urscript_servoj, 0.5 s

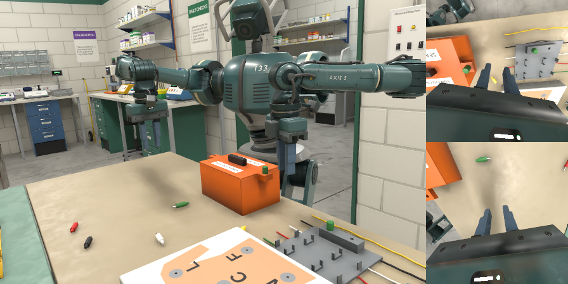R joints 108 31 -102 94 -75 87 -9, 475 -121 170, -1 -1 -100, 94 -35 -1, 26. L joints 92 61 -86 109 93 -95 10, 433 279 138, 1 0 -100, 63 78 0, 27. Torso joints 385. Base. Camera 1104 567 383, -78 -58 -24, -58 81 -7
servoj([1.8785, 0.5435, -1.7747, 1.6383, -1.3046, 1.5233, -0.1490]) # right
rq_move(194) # right
servoj([1.6043, 1.0588, -1.4968, 1.9051, 1.6154, -1.6603, 0.1664]) # left
rq_move(192) # left
set_torso([0.385])
set_base([0.000, 0.000, 0.0000])

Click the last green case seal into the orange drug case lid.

servoj([1.8778, 0.5437, -1.7755, 1.6392, -1.3057, 1.5223, -0.1485]) # right
servoj([1.5570, 1.1612, -1.5536, 1.6812, 1.5581, -1.5733, -0.2097]) # left
